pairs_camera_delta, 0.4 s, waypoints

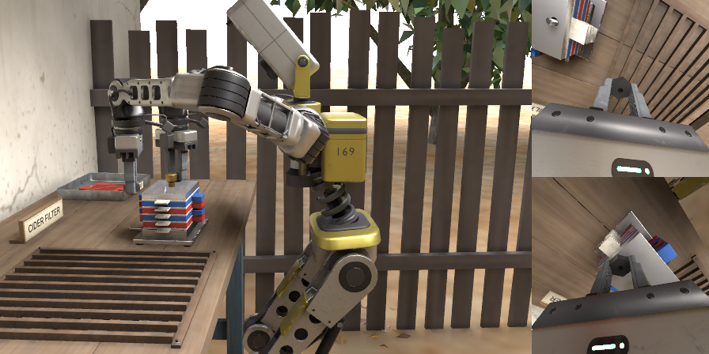R -236 -6 1520, 0 98 21, 80 13 -59, 30. L -300 21 1277, 0 98 21, 12 21 -97, 30. Base. Camera 461, 0 -98 -21

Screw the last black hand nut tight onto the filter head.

R: position x=-1 y=+0 z=-1 rotation rx=-0.1 ry=+47.4 rz=+10.2 grip=-30 | L: position x=+0 y=+0 z=+0 grip=-30 | base forward=+0 left=+0 turn_left=+0.0
